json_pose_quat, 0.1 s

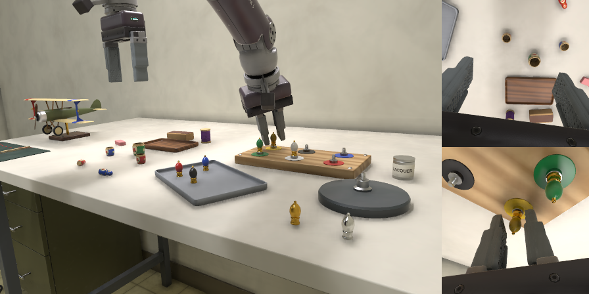R 697 16 48, 40 12 -91, -74 63 -24, 24. L 485 235 188, 0 0 -100, 0 100 0, 94. Camera 103 -427 188, 68 70 -21, 71 -71 -4
{"right": {"position": [0.697, 0.016, 0.048], "rotation": [0.212, -0.431, 0.876, -0.033], "gripper": 0.024}, "left": {"position": [0.485, 0.235, 0.188], "rotation": [0.001, 0.000, -1.000, 0.000], "gripper": 0.094}}

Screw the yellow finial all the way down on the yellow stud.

{"right": {"rotation": [0.192, -0.645, 0.734, -0.085]}}
